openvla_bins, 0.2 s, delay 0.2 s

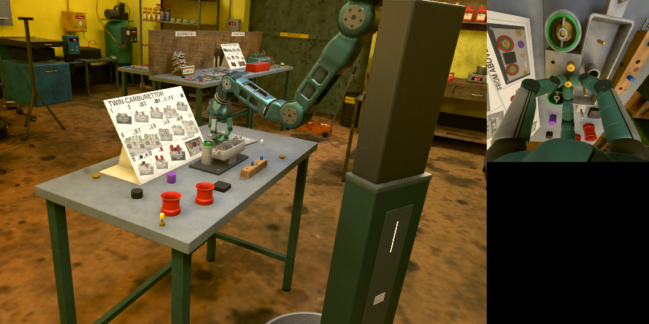R -99 -91 1494, -7 94 35, 64 31 -70, 8, tips 0 -12 152, 11 6 152, -10 6 152. Base. Camera 545, 7 -94 -35

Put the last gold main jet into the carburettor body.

128 128 128 128 128 128 11 128 123 130 135 132 132 121 132 132 128 128 128
